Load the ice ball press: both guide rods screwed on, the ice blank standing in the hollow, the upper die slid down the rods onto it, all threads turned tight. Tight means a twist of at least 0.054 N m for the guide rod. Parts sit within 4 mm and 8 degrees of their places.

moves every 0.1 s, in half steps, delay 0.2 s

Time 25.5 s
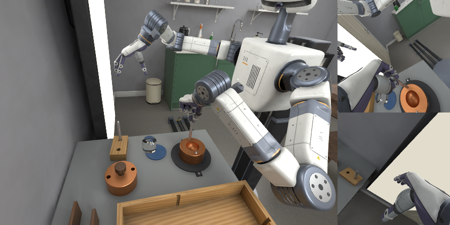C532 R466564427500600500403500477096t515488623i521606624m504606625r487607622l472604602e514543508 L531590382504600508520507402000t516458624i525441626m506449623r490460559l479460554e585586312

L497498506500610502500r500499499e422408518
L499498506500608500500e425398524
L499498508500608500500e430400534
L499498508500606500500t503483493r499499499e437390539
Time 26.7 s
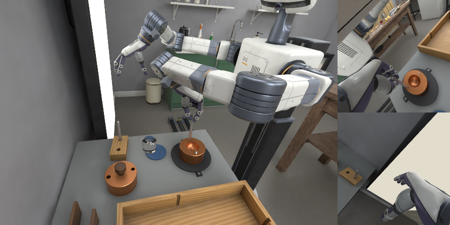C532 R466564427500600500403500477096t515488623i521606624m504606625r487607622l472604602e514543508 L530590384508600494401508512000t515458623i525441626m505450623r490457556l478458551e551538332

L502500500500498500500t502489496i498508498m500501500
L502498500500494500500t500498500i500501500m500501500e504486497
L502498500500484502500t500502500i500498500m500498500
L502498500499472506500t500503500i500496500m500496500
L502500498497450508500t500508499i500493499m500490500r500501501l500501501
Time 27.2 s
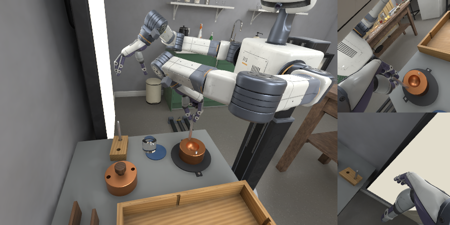C532 R466564427500600500403500477096t515488623i521606624m504606625r487607622l472604602e514543508 L530590384508600494401508510000t515459624i526440626m505450623r490457556l478458551e552538332

L503498496497430510500t500510500i499494499m500488502r500500503l500501504e538492453
L503498496497412510500t500507500i499500499m501491502r500501504l500501503
L504498497495400511500t500503501i499503500l501501505
L504500497493396509500r500503504l501501504e565488439
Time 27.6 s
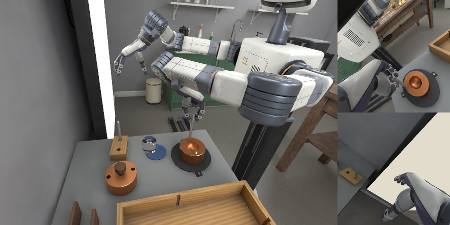C532 R466564427500600500403500477096t515488623i521606624m504606625r487607622l472604602e514543508 L530589384504600494403503477014t515466624i525434625m505441623r490458558l478459553e556536326

L502498500491396507500i499501500r500502504l501501504
L502498500491396505500m500500501
L502498500490396503500r500500502e567480457
L502498500488396502500r500500502
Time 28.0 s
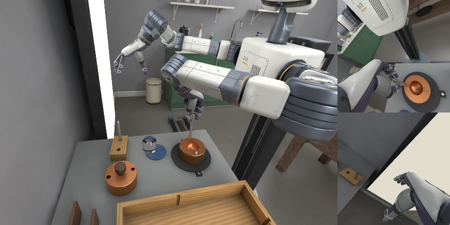C532 R466564427500600500403500477096t515488623i521606624m504606625r487607622l472604602e514543508 L530589383502600491442494419018t515470625i524437625m506437625r490460563l479461558e569534313

L500498500488396500500
L500500502490394497500e547458486
L500500500489394495500
L500498500491394493500
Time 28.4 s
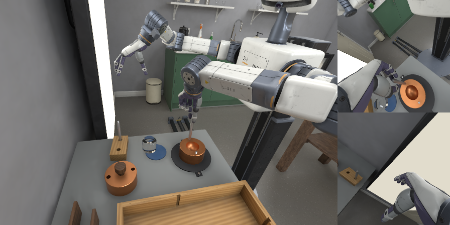C532 R466564427500600500403500477096t515488623i521606624m504606625r487607622l472604602e514543508 L531589383509599486511485402018t515470625i524437625m506437626r490460565l479461559e581529306

L498498500493394493500
L498500500493396491500e499446522
L498500498494394489500
L498500498498394488500
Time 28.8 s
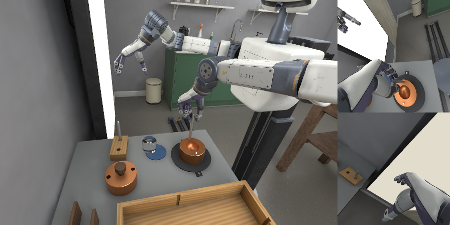C532 R466564427500600500403500477096t515488623i521606624m504606625r487607622l472604602e514543508 L531589383522597492574478436018t515470625i524437625m506437626r490460566l479461559e587520306

L498500498500394488500e482458533
L499500496502394488500
L499500496503394490500
L502500498505394489500e478468533
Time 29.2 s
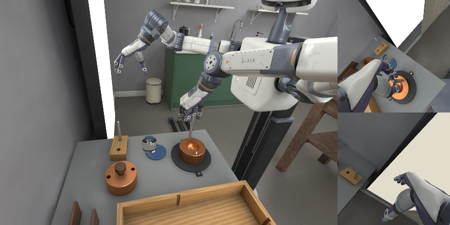C532 R466564427500600500403500477096t515488623i521606624m504606625r487607622l472604602e514543508 L531589384530595510595470502018t515470625i524437625m506437626r490460566l479461559e584510312

L504502497507396491500
L503502496509408493500
L502500498509428495500e494488515
L500500498506458497500
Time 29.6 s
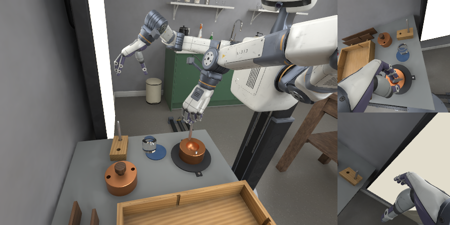C532 R466564427500600500403500477096t515488623i521606624m504606625r487607622l472604602e514543508 L531589384520592533566462565018t515470625i524437625m506437626r490460566l479461559e580504318

L500500500502484498500
L500500500
hold
hold
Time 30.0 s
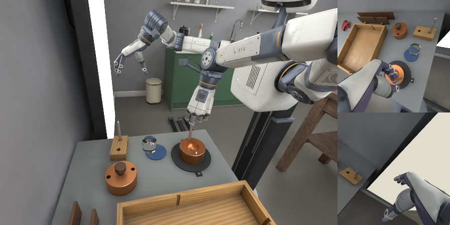C532 R466564427500600500403500477096t515488623i521606624m504606625r487607622l472604602e514543508 L531589384510590542540458581018t515470625i524437625m506437626r490460566l479461559e579502320

Lt500494500i500504501m500506500
L500500500500502500500
L500500500500506500500t500494500i500505500m500501500
L500500502500510500500t500499500i500507500m500500499
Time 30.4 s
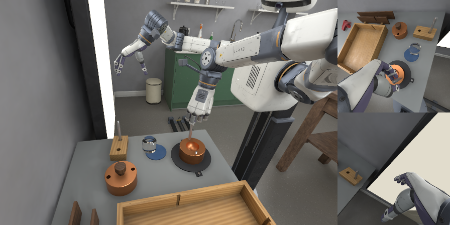C532 R466564427500600500403500477096t515488623i521606624m504606625r487607622l472604602e514543508 L531589383510590542540458581013t515467625i524438626m506438626r490460566l479461559e579502320

L500500502500522500500i500507500
L498500500500536500500t501494498i499503498m500505498
L498500502502558500500t501488496i499504497m500508497r500499498l500500498
L496500503502578500500t502483494i498506496m499510496r500500497l501500497e509524477
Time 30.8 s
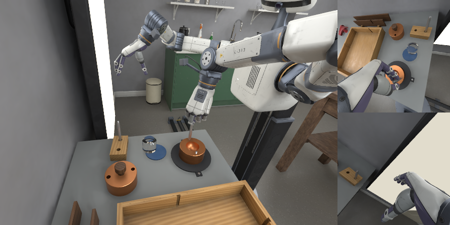C532 R466564427500600500403500477096t515488623i521606624m504606625r487607622l472604602e514543508 L531588383515590540549458576009t515465625i524443627m506438626r490460566l479461559e580503320

L495500505502600500500i498508497r500500497
L495500507500614500500t500486496i498507498r500500497l501499497e501534478
L497500506502620500500t499485494i498508497r500500497
L499500508502622500500r500500497l500500498e490536487
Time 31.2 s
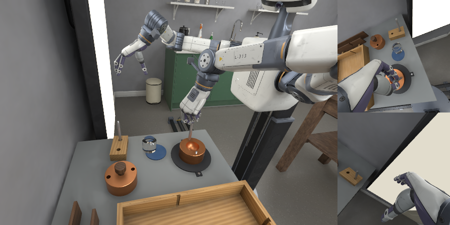C532 R466564427500600500403500477096t515488623i521606624m504606625r487607622l472604602e514543508 L531589383536590525583457535007t517463624i524443625m505439626r490460563l479461556e581508315

L501500508502624500500r500499497l500500498e483532494
L501500508502626500500l500500498e474532501
L503500508502624500500t499483494m501510496r500499498l500499498e470534504
L505500505502624500500t498483494r500499498e467532510
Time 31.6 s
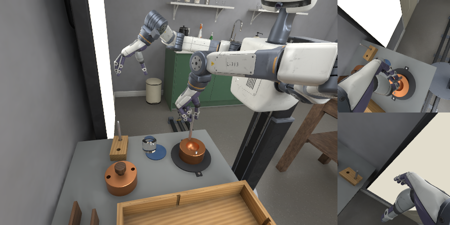C532 R466564427500600500403500477096t515488623i521606624m504606625r487607622l472604602e514543508 L531589383541590485575457450007t516463624i523443625m505440625r490459558l479460553e577517313

L507500505500624498500t498482494i499508497l500499499
L507500505500622498500t498481493i499509497m500511496r499499499l500499499e462520521
L508500503500624498500i498509497r499499499
L508500501500624500500t499480492i498508497m499512495r500499499
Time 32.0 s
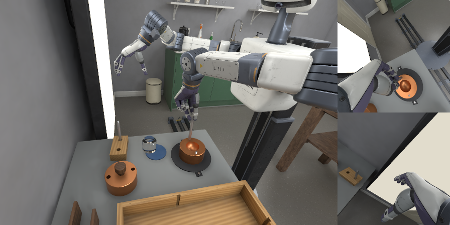C532 R466564427500600500403500477096t515488623i521606624m504606625r487607622l472604602e514543508 L531589384519590461520458412007t516463624i524444625m506439626r490459557l478459552e572522315

L508500499500626500500r500499499e471514522
L508500497498622498500e476506519
L506500497498622498500e480504517
L503500496498622500500
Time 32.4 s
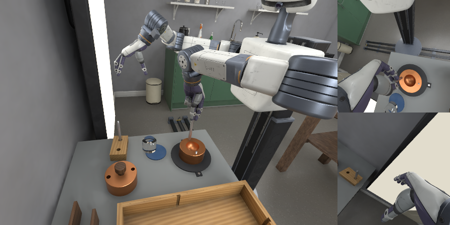C532 R466564427500600500403500477096t515488623i521606624m504606625r487607622l472604602e514543508 L531589384482591461444458428006t515463624i524445625m505439626r490457556l478458551e566526318

L503500496498622500500e491508505
L503500494498620500500
L501500496498600500500e502498498
L499500496500574502500
